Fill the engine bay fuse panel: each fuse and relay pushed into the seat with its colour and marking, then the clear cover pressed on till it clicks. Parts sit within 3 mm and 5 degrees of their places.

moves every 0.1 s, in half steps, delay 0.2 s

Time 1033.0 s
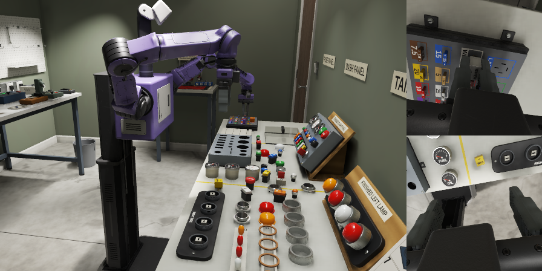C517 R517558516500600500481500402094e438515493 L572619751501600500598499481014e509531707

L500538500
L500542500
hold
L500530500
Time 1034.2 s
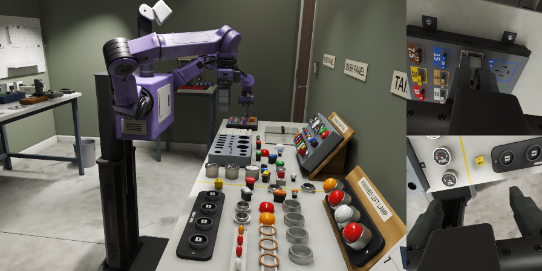C517 R518558516500600500481500402094e438515493 L572620751500600500598500481014e509531707

hold
hold
R500504500500502500495 L500498500
R499522498500516500500e501518486 L500480500
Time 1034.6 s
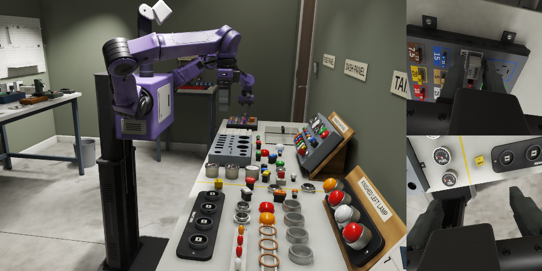C517 R517558516500600500481500402094e438515493 L572620751500600500598500481028e509531707

R496546497500536500489e503538471 L499456498
R494580492500560500500e505564454 L497426495
R490608489500580500489e505586445 L493406486e471450493
R489626488500594500500e505602441 L480408463
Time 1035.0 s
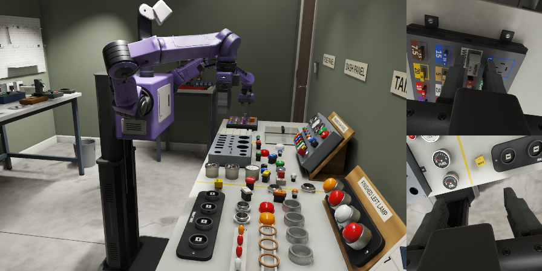C517 R517562516500600500471500404079e438517491 L572616751500600500598500481028e508530707

R488634490500602500490e500600448 L464424436
R488636490499606498500e496584462 L448452410
R488636490499606498490e490564473 L439474392
R488636490499604498500e489554479 L433490382
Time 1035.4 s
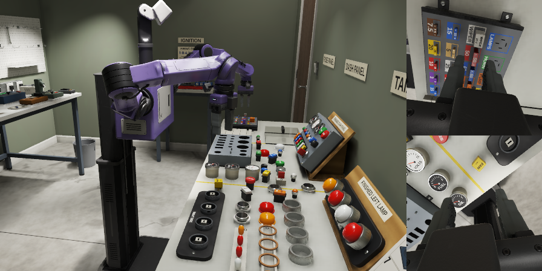C517 R516584514499600500424499435058e439534482 L568602743501600500598499481028e501516702

R489630492501600497496 L431498378
R490612494502586499500 L430500376
R491586496502566499500 L430502376
R494552497500542500500 L430502376
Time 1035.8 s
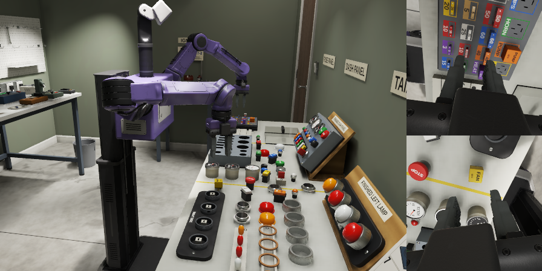C517 R514604513500600500401500483044e438542479 L558601725501600500598499481028e493504692

L428502377
L429502379
L434502383
L443502401
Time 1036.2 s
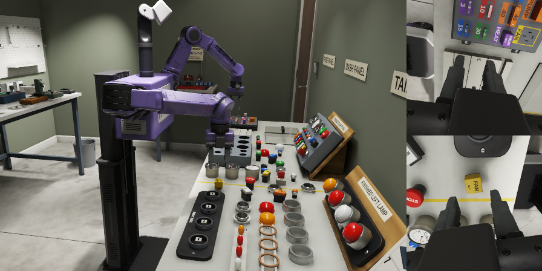C517 R513611512499600500400500501044e438543478 L547601706501600500598499481028e484496680

R500500500 L457502423
L472502451
hold
hold
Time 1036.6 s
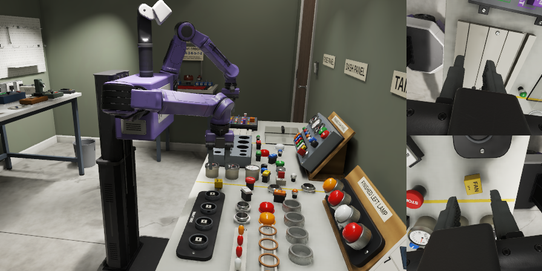C517 R513611512500600500400500501044e438543478 L540601693501600500598499481028e479493673

hold
hold
R500520500500500500496
R501542497500500500493
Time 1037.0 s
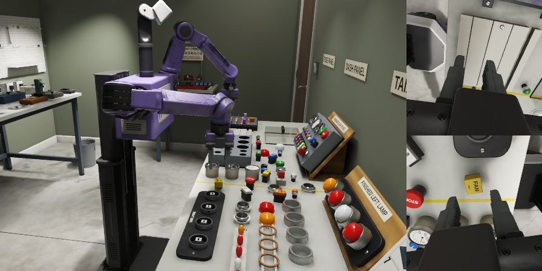C517 R513611512500600500400500501044e438543478 L539601691500600500598500481028e477493672

R501564497
R501572497
R500568500
R500558500e509520495
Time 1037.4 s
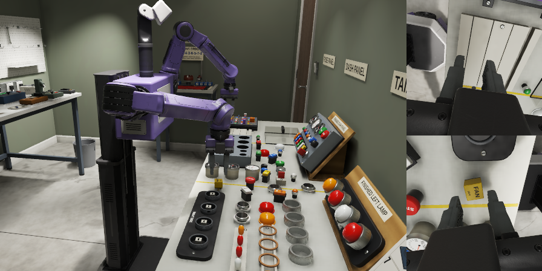C517 R513619512499600500400499501037e439544478 L539601691500600500598500481028e477493672

R500538500e504518495
Re501512497
hold
hold
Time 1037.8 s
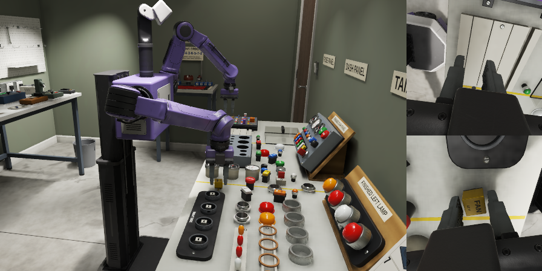C517 R513626512499600500400499501037e441546478 L539601691500600500598500481028e477493672

hold
hold
R500500500500500500463
hold
hold
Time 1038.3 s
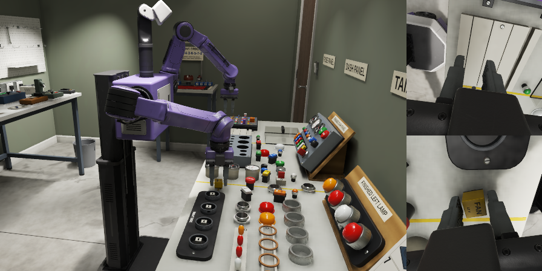C517 R513626512500600500400500501036e441546478 L539601691500600500598500481028e477493672

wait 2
R500498500
R500486500
R500466500
R500438500
R498414501
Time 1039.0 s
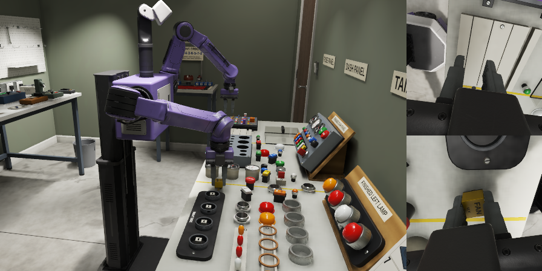C517 R513625512500600500400500501027e440546478 L539601691500600500598500481028e477493672

R496396497500494500500
R492388489500480500500
R487402475500458500500e465514494
R479430459500434500500e462546488
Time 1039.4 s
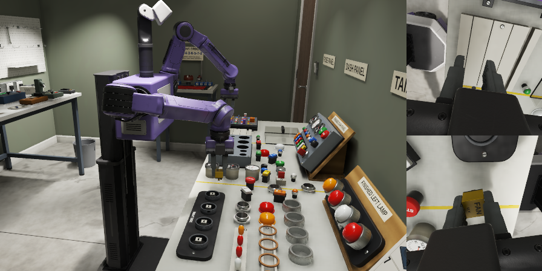C517 R513614512500600500400500501027e438544478 L539601691500600500598500481028e477493672

R473460449500416500500e461568487
R469484442499406503500e459574487
R467494438499402503500
R467500438498400501500
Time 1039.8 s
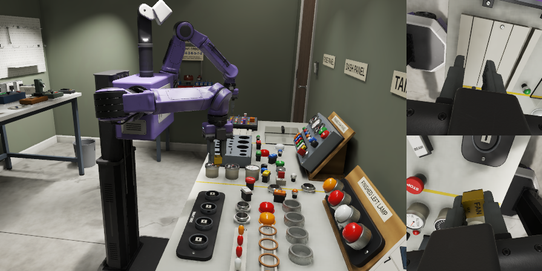C517 R510601506501600500406501467027e430552476 L539601691500600500598500481028e477493672

R466500439498398501500
R466502439498398501500
R466502439498400501500
R468502440498400501500e467548506
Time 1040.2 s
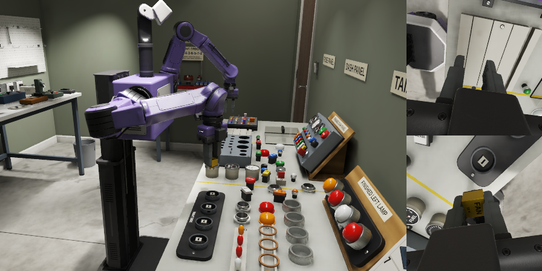C517 R505601497501600500436501423027e424563476 L539601691500600500598500481028e477493672

R471502445498410501500
R477502456499428503500
R482500471498450501500
R491500482
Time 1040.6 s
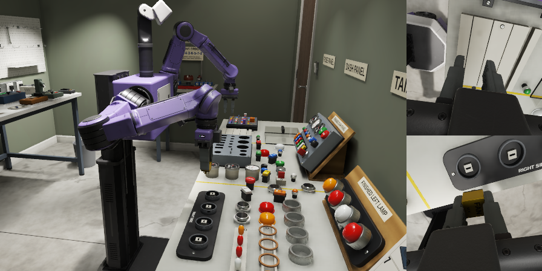C517 R501601489501600500477500403027e421569477 L539601691500600500598500481028e477493672

R495500491500486500500
hold
hold
hold
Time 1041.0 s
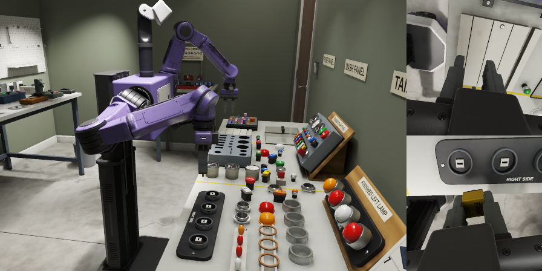C517 R499601485500600500499500400027e419571477 L539601691500600500598500481028e477493672

hold
B500500502
B500500506
B500500513
B500500520
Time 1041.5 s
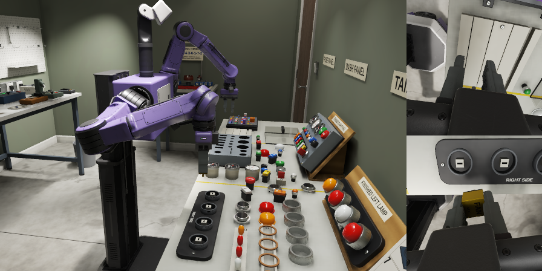C517 R499601485500600500499500400027e419571477 L539601691500600500598500482028e477493672

R502500504 L499500503 B499500527
B499500533
B499500540
L498500501500498500500 B499500546
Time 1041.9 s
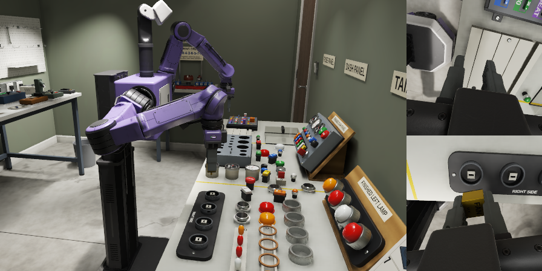C517 R509601491500600500507500400027e430571477 L532601700500600500599500489028e472493676

B499500552
B499500556
L499500503 B499500561
R501498502 B499500566
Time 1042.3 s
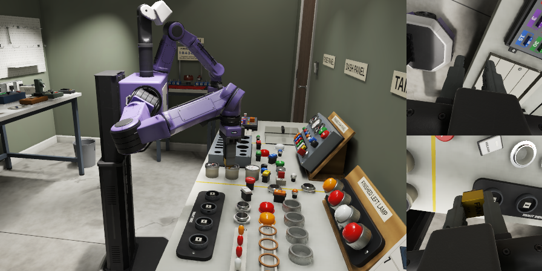C517 R525601505500600500522500402027e449571479 L517601715500600500600500505028e461493682

B499500571
B499500575
R501500502 B499500578
L498500501 B498500580
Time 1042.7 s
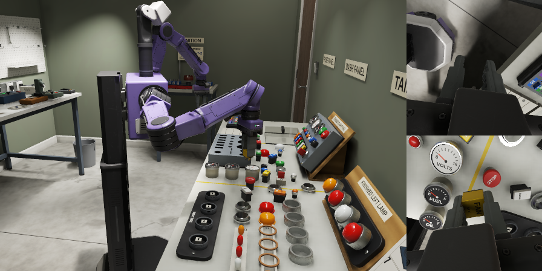C517 R545601528500600500542500409027e476571487 L494601732500600500597500526028e446493688

B498500583
B498500585
B499500586
B499500586
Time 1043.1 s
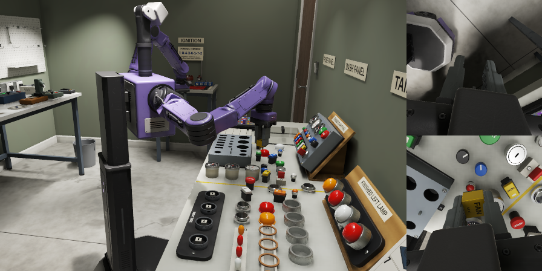C517 R561601559500600500562500422027e504571503 L462601744500600500588500548028e426493690

B499500587
B498500586
B498500585
B498500584
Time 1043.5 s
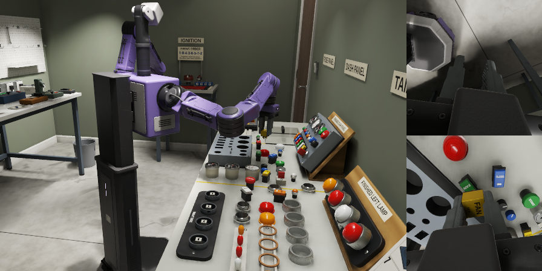C517 R570601596500600500580500440027e529571527 L427601749500600500572500569028e406493688

B498500582
B499500579
B499500576
B499500572
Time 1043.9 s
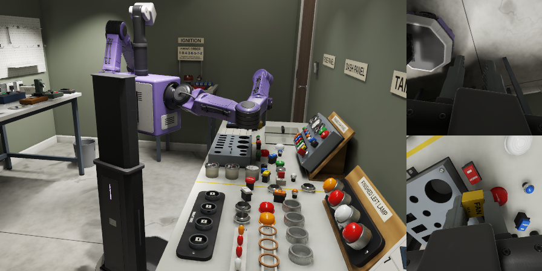C517 R569601631500600500592500461027e546571554 L393601745500600500554500584028e387493681

B498500568
B499500563
B499500558
L502500499 B499500553
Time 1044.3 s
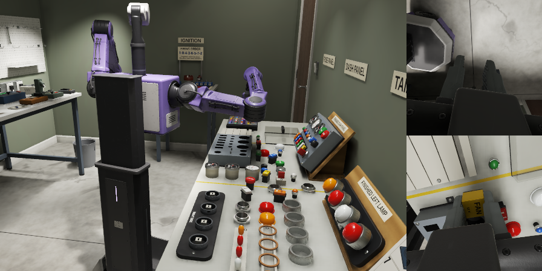C517 R561601660500600500598500481027e555571580 L366601736500600500535500594028e374493671

R502500499 B499500548
L502500499 B499500542
R501500497 B499500535
R501500497 B499500528
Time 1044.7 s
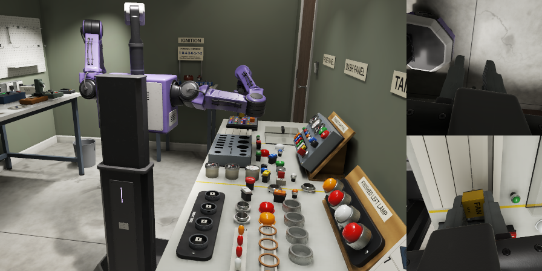C517 R554601677500600500600500494027e557571595 L350601727500600500523500597028e367493665

L501500502 B500500522
B500500515
R501500497 L504500503 B500500508
L503500501 B502500501
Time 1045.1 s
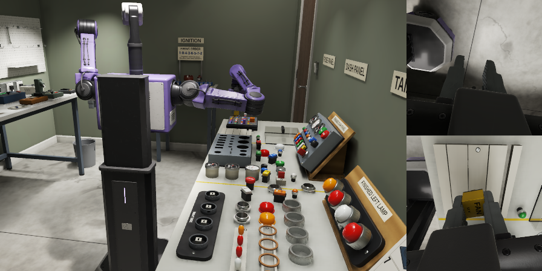C517 R548601687500600500600500502027e558571606 L341601720500600500515500599028e363493659

B512500493
B526500483
B540499473
L504504512498502501500 B550498465
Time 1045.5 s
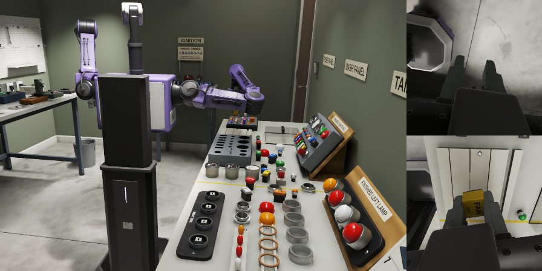C517 R550600689500600501600500501027e559572610 L343601725500600501516499599028e364493665

R504504507 B557498461
B561498461
B561498461
L500500500 B557498462
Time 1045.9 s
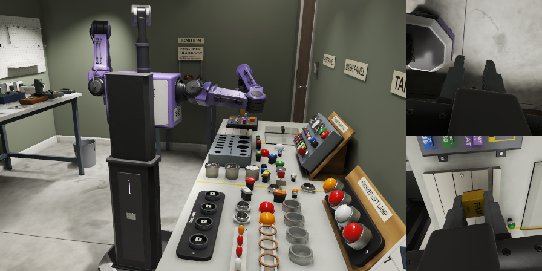C517 R563601699500600500600500490027e563571618 L361601757500600500527500596028e375493694

B550498467
B539499475
B526499484
L494496492 B512499493
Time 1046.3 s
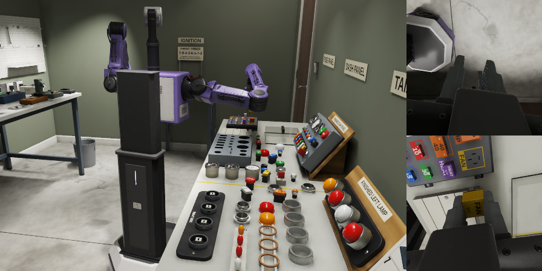C517 R575602706499600500598500480027e567572625 L381602785500600500537500593028e388493719

R494494494
R495496496
hold
hold
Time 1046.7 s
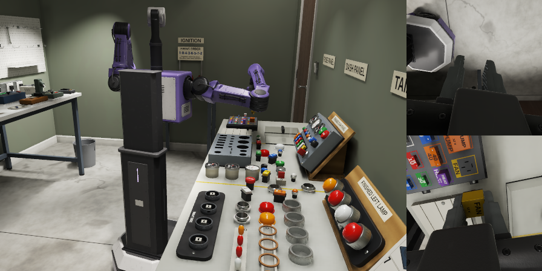C517 R576601706500600500598500479027e568571627 L382601787500600500538500593028e389493723

hold
hold
L499500498
hold
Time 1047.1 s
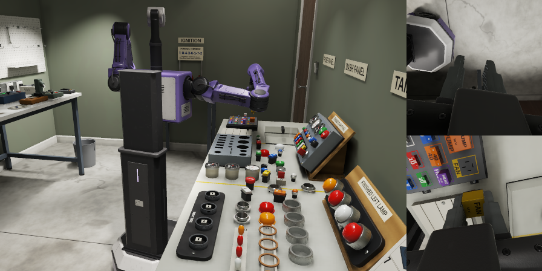C517 R577601707500600500598500479027e568571627 L383601788500600500538500593028e389493723

hold
hold
R500508518500498500500 B500500500
R500518534500496500500
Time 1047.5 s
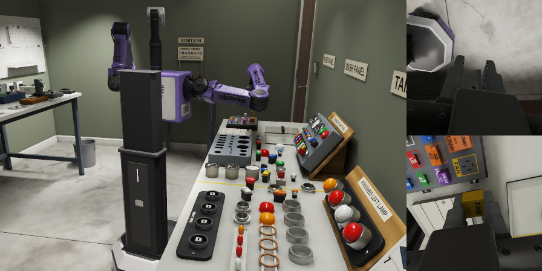C517 R576601706500600500598500479027e568571627 L383601787500600500538500593028e389493723

R502546542
R503572539500496500500
R502580526
R500570513
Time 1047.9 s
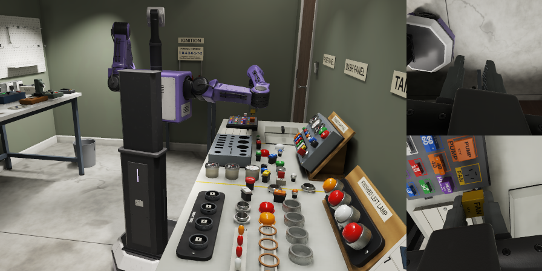C517 R577607712500600499598500481027e569567630 L383601787500600500538500593028e389493723

R500546504502498499500
hold
R498510501
hold
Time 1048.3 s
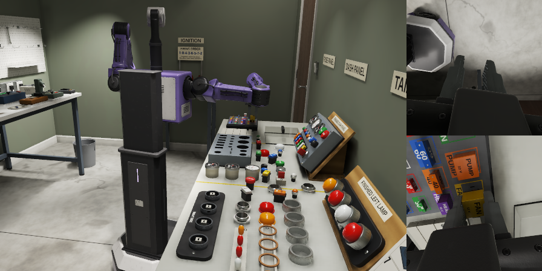C517 R577615713500600500598500482027e569567630 L383601787500600500538500593028e389493723

hold
hold
R499504498
R497508499500502500500
R497512499
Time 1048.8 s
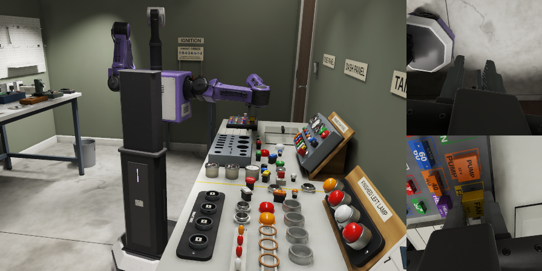C517 R577616713500600500598500482027e569567630 L383601787500600500538500593028e389493723

R498514501
R500516500
R500518500
R500520500
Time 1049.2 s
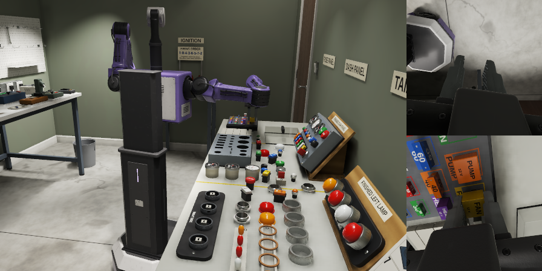C517 R576618713500600500598500481027e569567630 L383601787500600500538500593028e389493723

R500524500
R500528500
R500532500
R500538500
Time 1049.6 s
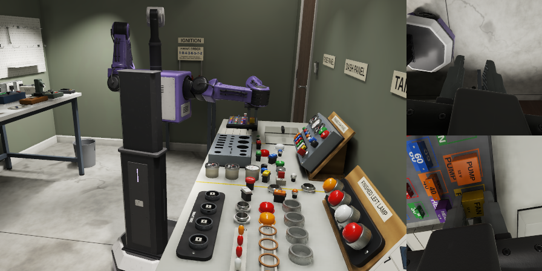C517 R576619713501600500598499481027e569567630 L382601787500600500538500593028e389493723

R500540500
R500538500
R500532500
R500516500
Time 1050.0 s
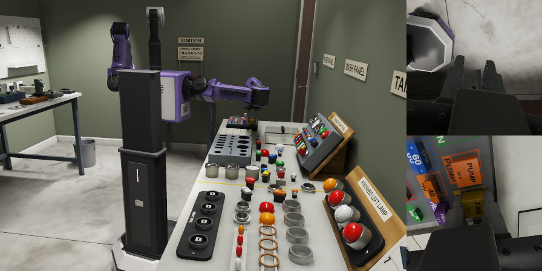C517 R576620713501600500598499481027e569567630 L382601787500600500538500593028e389493723

R500500500
R500496500
hold
hold
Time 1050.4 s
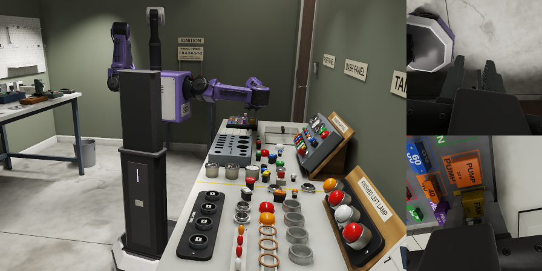C517 R576620713500600500598500481027e569568630 L383601787500600500538500593028e389493723

hold
hold
R500498500500500500510
R500498500500500500508
hold
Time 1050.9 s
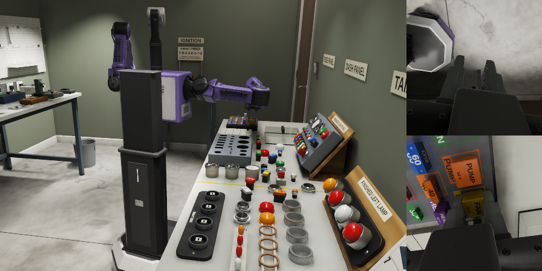C517 R576620713500600500598500481027e569568630 L383601787500600500538500593028e389493723

R500496500
R500478500 L500500500
R500452500
R503422496500502500500
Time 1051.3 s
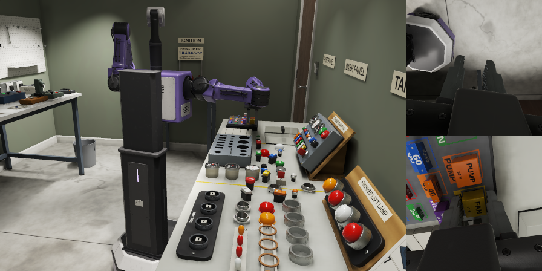C517 R576620713500600500598500481035e569567630 L382601787500600500538500593028e389493723

R512402489502506499500
R537408467504516500500
R562430442508528498503
R585458421512540496500
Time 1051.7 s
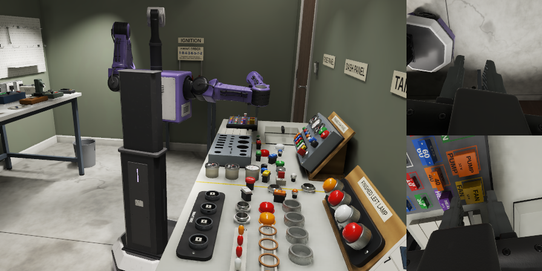C517 R577608713500600500598500479035e569567629 L382601787500600500538500593028e389493723

R598480407512546496500
R605494399511550494500e461562448
R609500397511552494500e463548452
R611502394511552492500e463548461
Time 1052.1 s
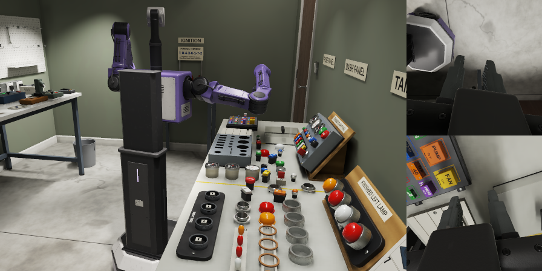C517 R588601703502600506593500464038e566576624 L383601787500600500538500593028e389493723

R611502394511552490500e469536467
R611502394511552490503e474532477
R611502394508552489500e478530484
R611502394508552489500e485520488
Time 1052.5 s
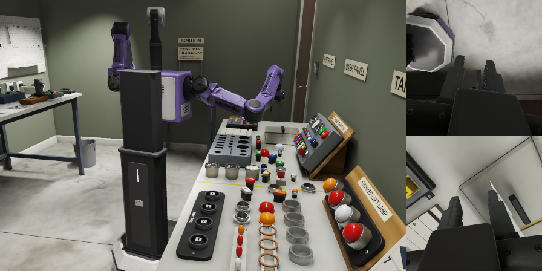C517 R607601686508599512578501437038e559584617 L383601787500600500538500593028e389493723

R613502393507552487500e488512490
R613502393507552487500
R612500391506552486500
R612500391506552486503
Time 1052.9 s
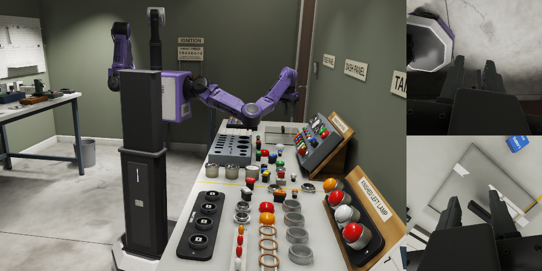C517 R622601672516598513561501421041e558587615 L383601787500600500538500593028e389493723

R610504392505550484500e510502515
R603520400503546485500
R589540412501542486500e504496503
R562556438e496500493
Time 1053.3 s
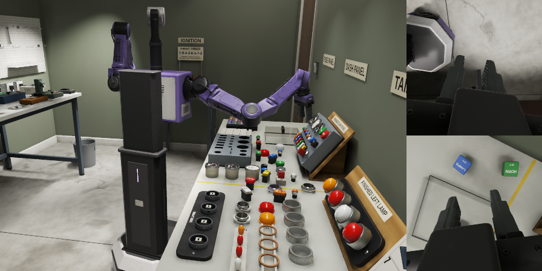C517 R639601655526596511537501407044e558586616 L383601787500600500538500593028e389493723

R537558462499518494500
R517544482
R507526492
hold
